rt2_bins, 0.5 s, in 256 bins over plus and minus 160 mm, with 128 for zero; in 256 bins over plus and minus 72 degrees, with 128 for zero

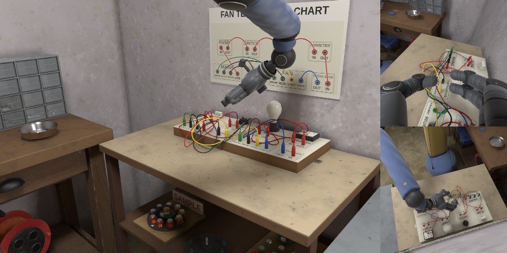R 940 -285 184, -5 76 -64, 99 10 4, 24, tips 0 -24 158, 15 22 160, -15 23 160. Base. Camera -93 -909 496, 75 58 -32, 60 -80 -4

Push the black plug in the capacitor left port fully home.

0 137 151 114 66 122 146 216 128 128 128 128 128 128 128 128 128 128 128 128
